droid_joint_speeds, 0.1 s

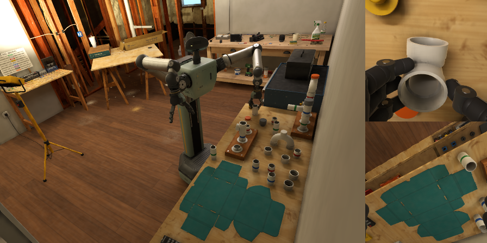R joints 11 135 -1 108 -74 42 31, 404 -497 400, 16 -1 -99, 14 99 1, 126, tips 0 -75 145, 23 74 147, 0 74 147, -23 74 147. L joints 119 59 -132 125 -68 2 -14, 415 313 87, 0 0 -100, 97 26 0, 44, tips 0 28 144, 23 -22 145, 0 -34 147, -23 -26 146. Torso joints 710. Base. Camera 1309 -1167 1102, -67 50 -55, 66 74 -13

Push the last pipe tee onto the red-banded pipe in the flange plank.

[0.00, 0.00, 0.00, 0.00, 0.00, 0.00, 0.00, 0.00, 0.000, 0.000, 0.000, 0.000, 0.000, 0.000, 0.000, 0.000, 0.000, 0.000, 0.000, 0.000, 0.00, -0.02, 0.01, 0.01, 0.00, 0.01, 0.03, 0.76, 0.000, -0.010, 0.005, 0.000, 0.000, 0.000, 0.000, 0.000, 0.000, 0.000, 0.000, 0.000, 0.000, 0.000, 0.000, 0.00]
